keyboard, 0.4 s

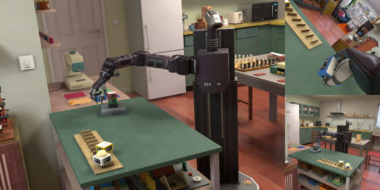R -281 523 1875, 0 100 0, -83 0 -55, 30, tips 11 6 105, 18 71 106, 6 28 66, -11 71 103, -17 32 45. Base. Camera 667, -2 27 96, 100 8 0

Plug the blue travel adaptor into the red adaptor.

> d11 r13 w46 e17 l1 x15
